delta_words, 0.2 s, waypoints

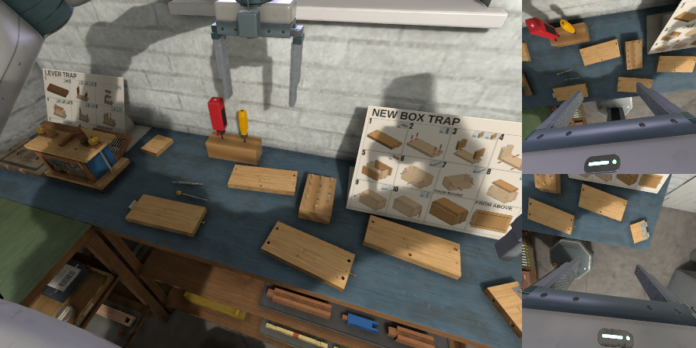R 367 312 147, 0 100 0, 96 0 -29, 128. L -14 260 495, 0 100 0, 96 0 -29, 128. Base. Camera 636, -3 70 71, 100 4 0

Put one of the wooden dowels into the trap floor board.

R right 6 down 10 near 8 tipaway 1 cw 1 tipleft 1 L right 0 tipaway 0 B500501500
